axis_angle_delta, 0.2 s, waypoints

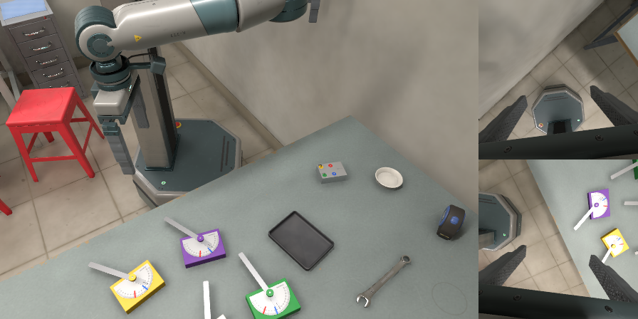R 80 -691 223, 0 0 -100, 0 -100 0, 128. L 517 -75 240, 0 0 -100, 0 -100 0, 128. Camera 334 -1219 769, -4 67 -74, 100 4 -2

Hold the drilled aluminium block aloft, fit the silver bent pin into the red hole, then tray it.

stay
